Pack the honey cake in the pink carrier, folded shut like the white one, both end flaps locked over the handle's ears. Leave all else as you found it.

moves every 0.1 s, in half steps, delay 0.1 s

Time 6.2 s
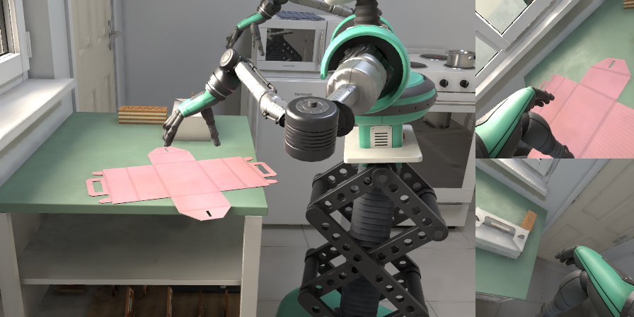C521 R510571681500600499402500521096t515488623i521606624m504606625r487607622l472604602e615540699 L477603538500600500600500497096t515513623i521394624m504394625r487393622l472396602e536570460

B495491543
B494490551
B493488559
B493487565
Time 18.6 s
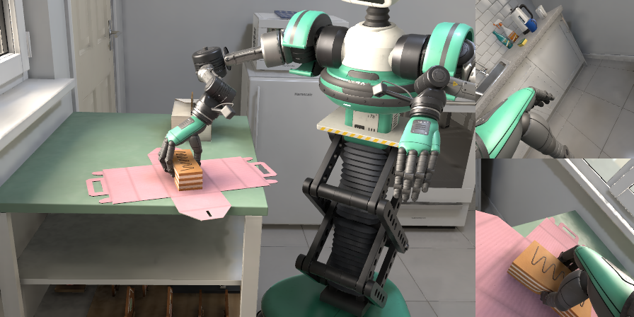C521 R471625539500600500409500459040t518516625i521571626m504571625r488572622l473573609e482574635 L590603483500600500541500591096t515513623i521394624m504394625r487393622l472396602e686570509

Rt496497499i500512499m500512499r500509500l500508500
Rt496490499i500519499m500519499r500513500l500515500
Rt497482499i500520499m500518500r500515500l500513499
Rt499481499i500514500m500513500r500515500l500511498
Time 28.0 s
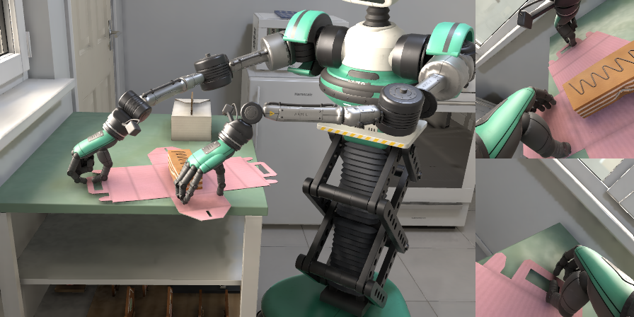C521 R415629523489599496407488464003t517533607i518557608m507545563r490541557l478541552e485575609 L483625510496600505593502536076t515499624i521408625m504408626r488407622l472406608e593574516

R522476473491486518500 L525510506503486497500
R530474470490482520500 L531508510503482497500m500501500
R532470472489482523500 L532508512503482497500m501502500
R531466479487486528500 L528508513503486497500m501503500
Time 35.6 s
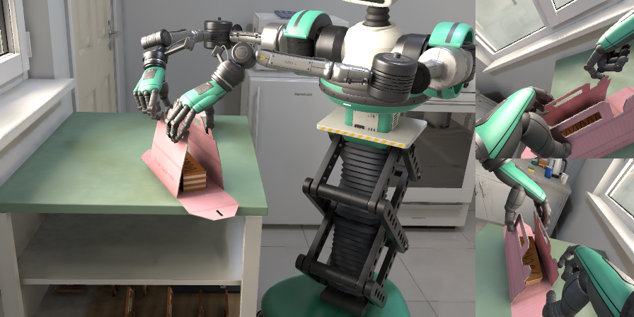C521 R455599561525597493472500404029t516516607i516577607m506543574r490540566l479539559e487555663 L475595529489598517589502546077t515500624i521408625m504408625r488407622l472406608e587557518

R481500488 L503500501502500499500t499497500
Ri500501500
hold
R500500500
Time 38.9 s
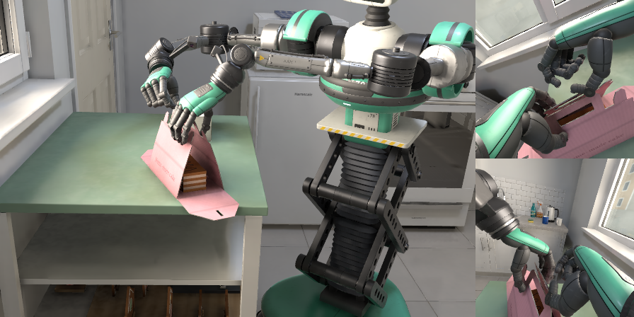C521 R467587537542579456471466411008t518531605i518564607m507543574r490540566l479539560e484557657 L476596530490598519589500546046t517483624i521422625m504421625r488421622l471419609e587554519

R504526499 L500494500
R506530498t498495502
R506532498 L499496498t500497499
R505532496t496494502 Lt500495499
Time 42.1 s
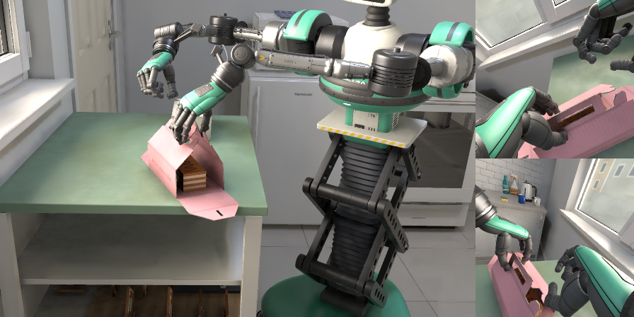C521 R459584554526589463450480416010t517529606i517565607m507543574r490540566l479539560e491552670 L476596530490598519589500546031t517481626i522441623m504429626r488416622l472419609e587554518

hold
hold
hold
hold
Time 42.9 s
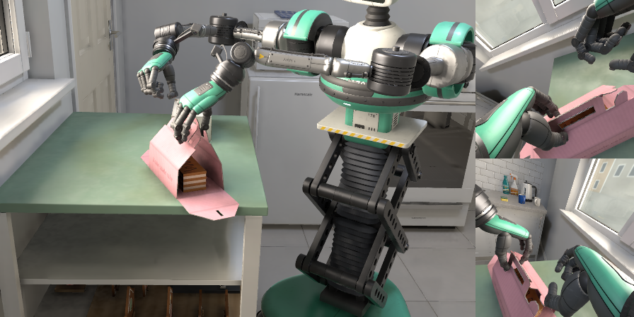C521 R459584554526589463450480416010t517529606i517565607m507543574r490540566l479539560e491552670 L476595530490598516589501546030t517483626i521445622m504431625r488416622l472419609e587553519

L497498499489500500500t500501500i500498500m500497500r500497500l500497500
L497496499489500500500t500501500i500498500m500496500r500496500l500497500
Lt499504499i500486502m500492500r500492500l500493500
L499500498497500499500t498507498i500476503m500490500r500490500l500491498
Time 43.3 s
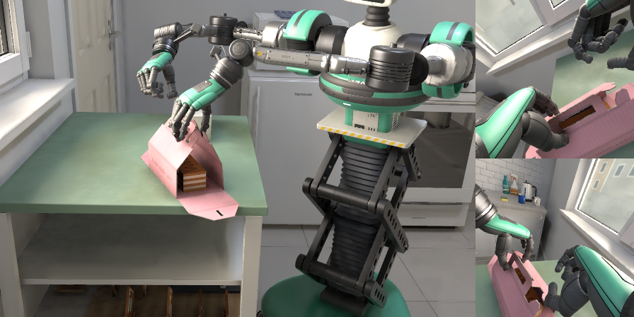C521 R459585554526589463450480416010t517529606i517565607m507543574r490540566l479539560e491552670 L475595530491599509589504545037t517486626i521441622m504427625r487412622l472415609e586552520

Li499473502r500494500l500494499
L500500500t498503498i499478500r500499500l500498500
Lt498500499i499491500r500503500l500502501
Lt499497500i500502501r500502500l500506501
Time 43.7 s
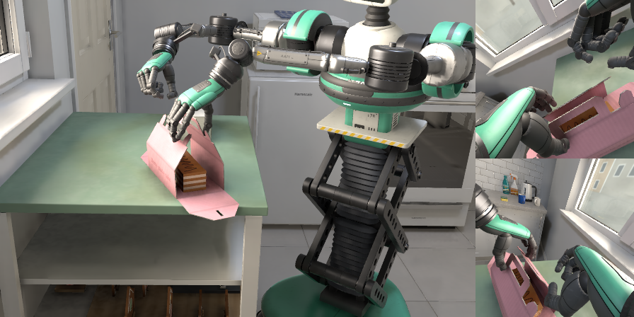C521 R459584554526589463450480416010t517529606i517565607m507543574r490540566l479539560e491552670 L475595530491599508589504545063t515493624i521411624m503418625r487406622l472408608e586552520

L500500500499500503500t500490501i500510501m501502500r500507500l500510501
L497502499498500505500r500511500l500510500
L495502498498500505500m500503500r500514500
L492502496498500505500t500496500i500504500m500504500r500511500l500504500
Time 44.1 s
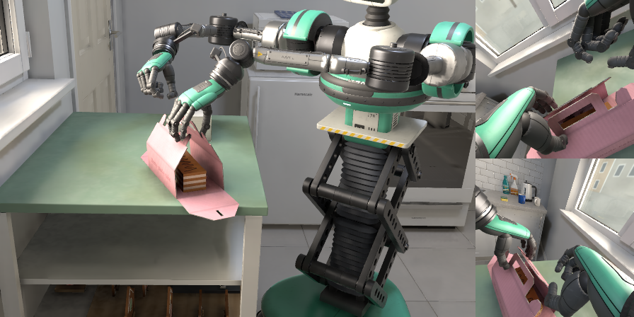C521 R459584554526589463450480416010t517529606i517565607m507543574r490540566l479539560e491552670 L475595530489599507589506545051t515485624i520419625m504419625r487415622l473419609e586552520

L495502498498500505500t500496500r500508500l500503500
L497502499i500504500m500503500r500505500l500503500
Lt501495500i500503500m500503500r500504500l500503500
Lr500504500l500504500
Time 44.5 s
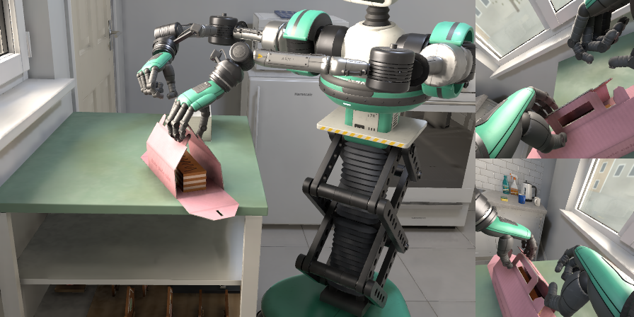C521 R459585554526589463450480416010t517529606i517565607m507543574r490540566l479539560e491552670 L474595529487599506589509545044t515483625i520423625m504423625r487425622l472423609e586552520

Lt500496499i500502500m500503500r500501500l500504500
Lr500501499l500503500
Lr500501499l500502500
Lt500496500i501504500m500504500
Lt502484500i502507501m500508502r500501500
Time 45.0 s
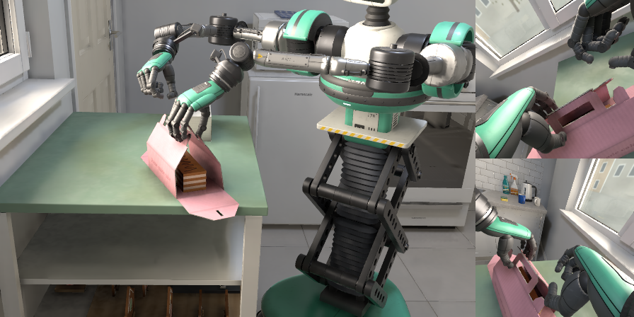C521 R459585554526589463450480416010t517529606i517565607m507543574r490540566l479539560e491552670 L474595529487599506589509545041t515481624i520425625m504425625r487426621l472428609e586552520

Li501516497
Li501516496
Lt500491500i501516496
Lt500492499i500515495m500502500
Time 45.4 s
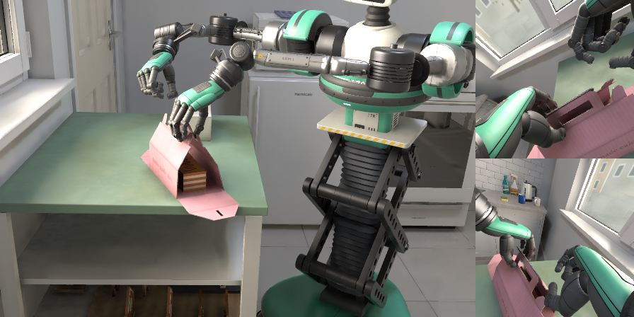C521 R459584554526589463450480416010t517529606i517565607m507543574r490540566l479539560e491552670 L474595529487599506589509545026t516474626i522434625m504432627r487427621l472428609e586552520

Lt501491499i498515495m500502500
Lt501490498i498512495
hold
hold
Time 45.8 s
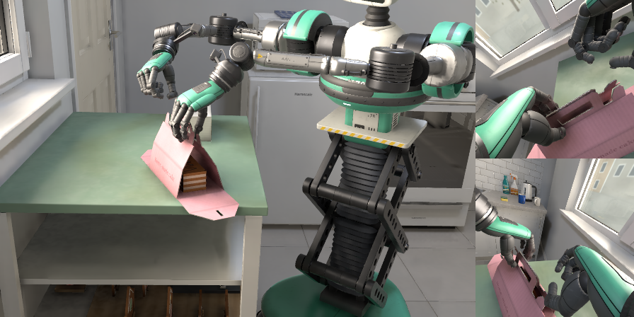C521 R459585554526589463450480416010t517529606i517565607m507543574r490540566l479539560e491552670 L474595529487599506589509546020t516473626i523441623m504434627r487427621l472428609e586552520

hold
Lt500493498i498508498m500501498
Lt503474492i497514493m500515493
hold
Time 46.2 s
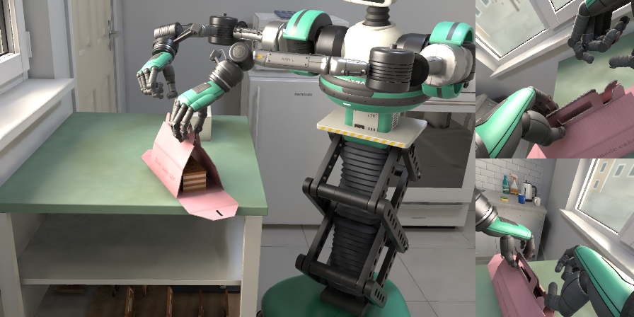C521 R459585554526589463450480416010t517529606i517565607m507543574r490540566l479539560e491552670 L474595529487599506589509545018t516472626i523442623m504436626r487427621l472428609e586552520

Lm501514493
Lt503483495i499511495m501514492
Li499510495m501513491
Lm501513491
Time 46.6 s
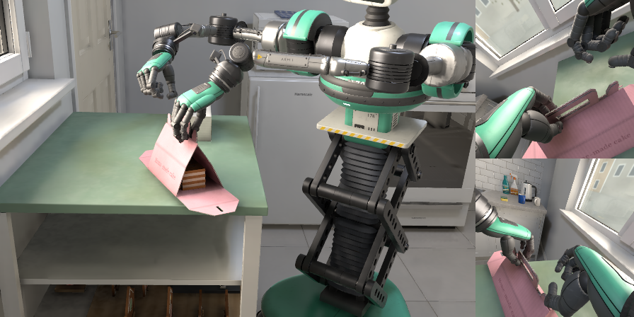C521 R459585554526589463450480416010t517529606i517565607m507543574r490540566l479539560e491552670 L474596529487599506589509545000t516462624i522448620m503449620r487427621l472428609e586553520

hold
hold
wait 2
L502496499
hold
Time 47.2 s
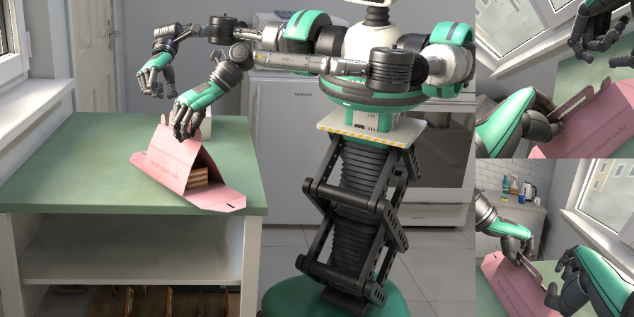C521 R459585554526589463450480416010t517529606i517565607m507543574r490540566l479539560e491552670 L474595529487599506589509545000t517463625i521449620m505451619r487427621l472428609e586552520

hold
L501496502
hold
R498502505503504501500 L500498500t498493498i500489505m499490506r500502500l500503500
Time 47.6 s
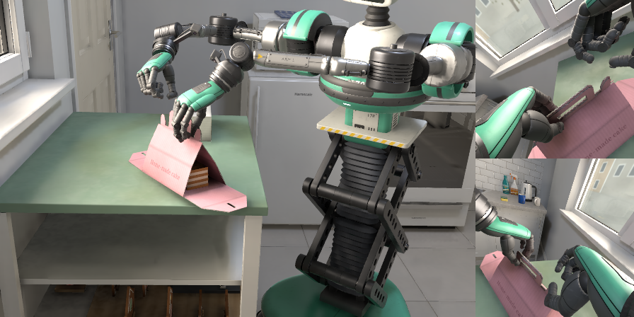C521 R459585554526589463450480416010t517529606i517565607m507543574r490540566l479539560e491552670 L474595529487599506589509545000t517463625i521449620m505451619r487427621l472428609e586552520

R478524529513516502500 L505504496503500503500t500482493i499495503m499493505r500508500l500508500
R458548555524530502500 L508512493506500506500t501473488i499502500m499497503r500513500l500512500
R444562571529540505500e512500521 L508516493508500504500t502476489i499512495m500508496r500513500
R442564571530542506500 L505518496t501482492m500509496e504506494
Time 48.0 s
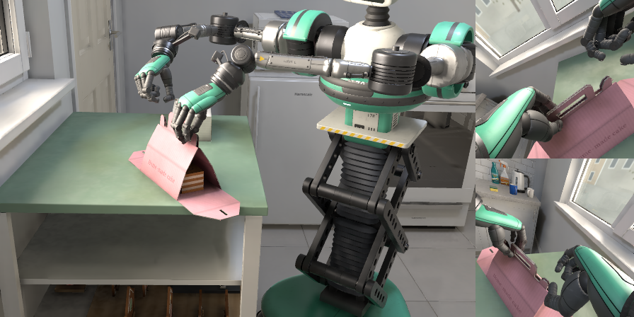C521 R454590559522592469442487420010t517529606i517565607m507543574r490540566l479539560e492551672 L474596528485599508588510546001t516457623i521440624m504442624r487434622l472436609e588554518

R444568569530540506500 L501524497503498497500t501483492i499513495m500510496r500504500e501504502
R446574564530534506500 L502530499t502479489i499515494m500510495
R452584557527522510500 L502536499503500497500t502476487i499516493m501511494
R457590551522508514500 L503538497503500497500t503474486i500517492m501512494
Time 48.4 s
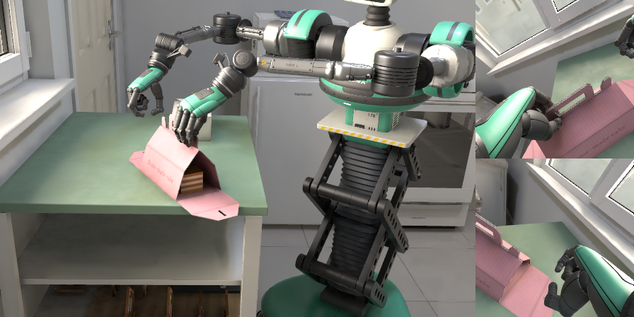C521 R443604574511598484422499437010t517529606i517565607m507543574r490540566l479539560e494551674 L475598528484598510588510546000t517455622i520442623m504443623r487443622l472441609e588554517

R459596546520502514500 L503538497504500494500t503475487
R464592542517500513500 L504538499
R480558526512500509500 L502538499502498495500i500518492m501512494r501504499
R493522509 L501536497503498497500
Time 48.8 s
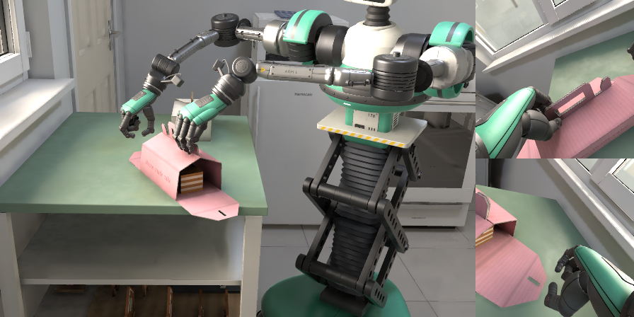C521 R435623585503600498420501440010t517529606i517565607m507543574r490540566l479539560e493552673 L475603529486598512589507546000t517456622i521442623m503444622r487443621l472441609e588557518

L502528499t502474486m501512494r500502499
L502518499
Li496518491r499500501
hold
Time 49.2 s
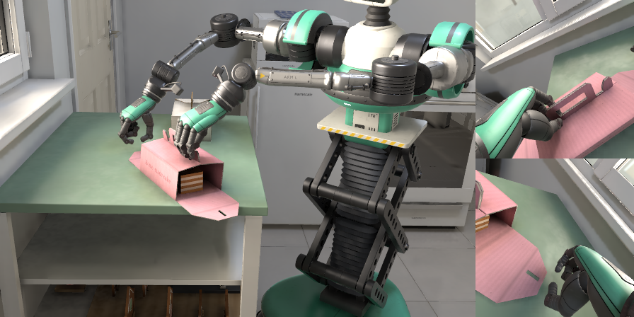C521 R434626586501600500420500440010t517529606i517565607m507543574r490540566l479539560e493552672 L475606528487598512589506546000t518457623i524443624m503447621r488444620l472441609e588558518

hold
Lt500473486i493518490m502509495
hold
R503508501500504500500 Li494519489m502509494r500498502
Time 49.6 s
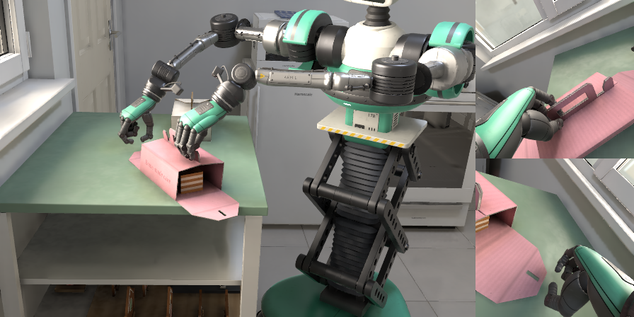C521 R434626586501600500420500440010t517529606i517565607m507543574r490540566l479539560e493552672 L475606528487598512588506546000t519458623i526444623m503448621r488445620l472441609e588558518

R511526507500510500500
R514536510500512500500
R509530507 Lt499473486i502517492
R504518499
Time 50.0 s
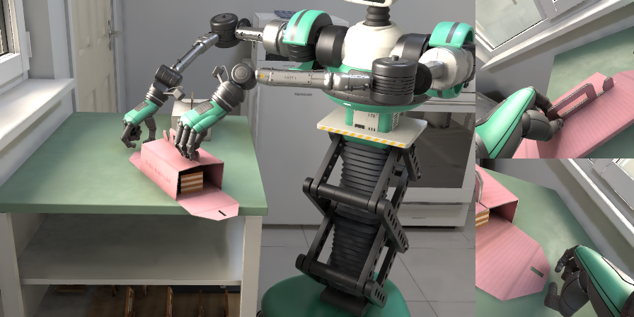C521 R436630588501600500417500444010t517529606i517565607m507543574r490540566l479539560e493552673 L475606528487598512589506546000t519458623i518445622m506447621r488446620l472441609e588558518

R505508490
R506502487
R506498492
R504494494500500500500 Lt498473486m499511493r499496502
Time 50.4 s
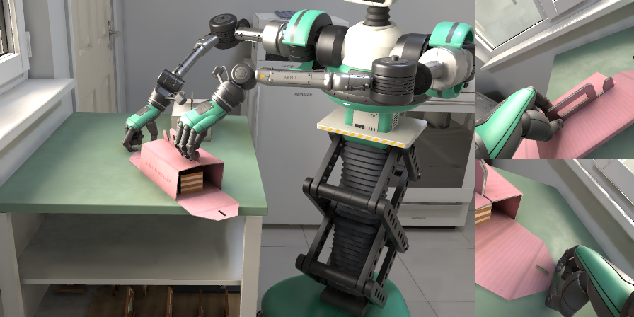C521 R437632587501600500416500445010t516529606i517565607m507543574r490540566l479539560e492553672 L475606528487598512589506546000t519458623i518445622m506447621r488446620l472441609e588558518

R504488494t502500500i500499500
R504480492t503499500
R506474492 Lt498474487i503518491m501511493
R509472488t504499500
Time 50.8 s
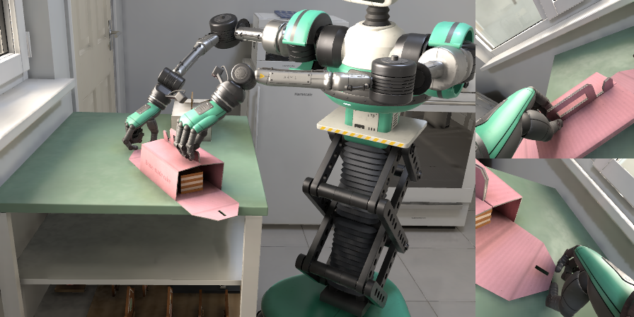C521 R437630587500600500416500446010t516529606i517565608m507543574r490540566l479539560e492553672 L475606528487598512589506546000t518458623i517445622m504448621r488445620l472441609e588558518

R509474484
R512476481t504500500
R514478478t504500500i500500501 Lt498474487i503518490m502512492r500496503
R507484489
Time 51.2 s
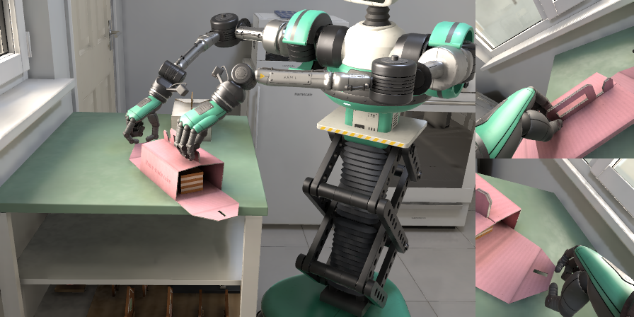C521 R438625585500600500416500445010t517529606i518565607m507543574r490540566l479539560e493552673 L475606528487598512588506546000t517458623i517445622m503448621r487445620l472441609e588558518

R488498515t500501500
R477518531t498500500i500500499
R481544526
R491550512
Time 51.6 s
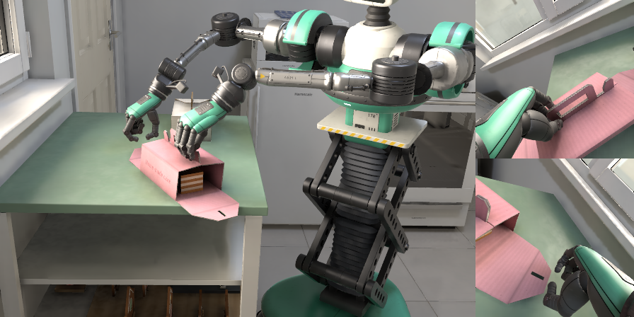C521 R437624586500600500416500445010t519529606i518565608m507543574r490540566l479539560e493551673 L475606528487598512588506546000t517459624i521445622m503448620r488446620l472441609e588558518

R497532503 Lm502513491r499495503
hold
hold
Lt497472486m500512492r499494503
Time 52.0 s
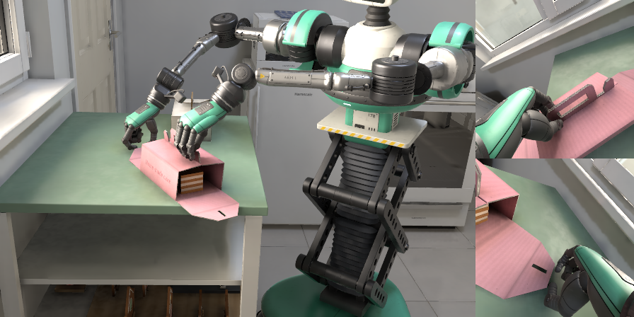C521 R436631588501600500416500445010t518529606i518565607m507543574r490540566l479539560e493552672 L475606528487598512588506546000t518459624i521446622m505448620r488446620l472441609e588558518

hold
R499500498
R502496495494500496500 L497510503
R507492491486500490500 L496512501503500501500
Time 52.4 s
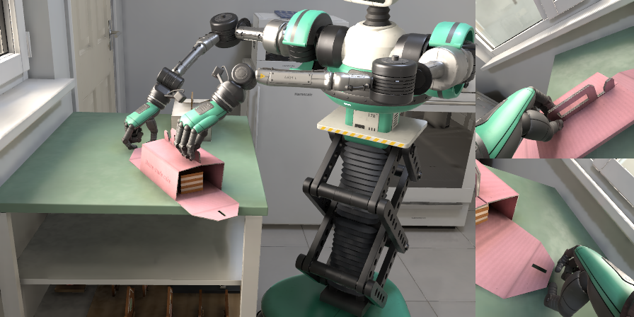C521 R436631588500600500416500445010t518529606i518565607m507543574r490540566l479539560e493552673 L475606528487598512588506546000t518459624i521446622m505448620r488446620l472441609e588558518

R509480490475500483500 L494514500501500502500
R509468488464500477500 L494514500501500504500
R510460486459500474500e519492523 L494514502
R510458486458498472500e515500518 L497512503503500501500m500511492r499493504
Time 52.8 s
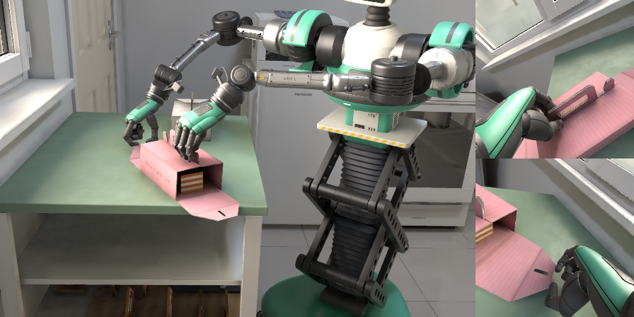C521 R438627586511598484416500445010t517529606i517565607m507543574r490540566l479539560e495550675 L474607527485598511588508546000t518459624i521446622m505448621r488445620l472441609e588559518

R514456478458498472500i500500501
R517452471458500472500
R526450459464500477500i500500501 Lt497471486i498520489m502508495r499494503l500502500
R533448448473500482500 Lm501503500r499496503
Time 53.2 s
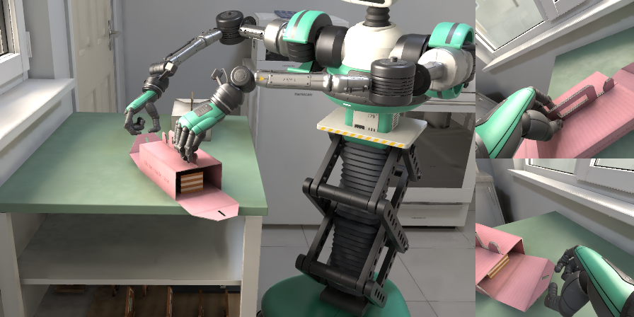C521 R441617580528585456416500445011t517529606i518565608m507543574r490540566l479539560e497550678 L474607527485598511588508546000t518458624i521445622m504457614r487444621l472441609e587559518

R531460451483500487500
R523478464488500491500
R511504483t501500501
R498524501 Lt497470485i498522488l500501500
